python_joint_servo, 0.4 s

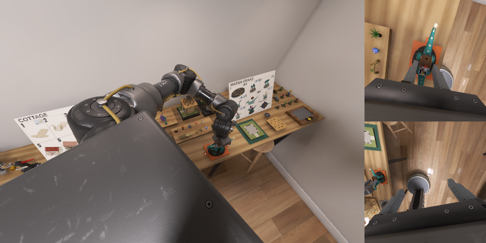R joints 131 33 -122 104 -75 31 156, 513 -280 449, 0 0 -100, 0 -100 0, 110. L joints 72 29 -100 105 -67 -32 -37, 491 175 105, 23 -6 -97, -31 -95 -1, 36. Torso joints 921. Base. Head 50 53. Camera 98 57 759, 39 47 -80, 77 -64 0
right.servo_j([2.281, 0.575, -2.123, 1.815, -1.307, 0.533, 2.717])
right.gripper.move(0.110)
left.servo_j([1.260, 0.513, -1.754, 1.835, -1.168, -0.554, -0.651])
left.gripper.move(0.036)
torso.move(0.921)
base.move(0.000, 0.000, 0.000)
head.move(0.880, 0.919)

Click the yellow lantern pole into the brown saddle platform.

right.servo_j([2.280, 0.575, -2.122, 1.818, -1.305, 0.531, 2.720])
left.servo_j([1.314, 0.542, -1.758, 1.926, -1.217, -0.528, -0.546])
torso.move(0.922)
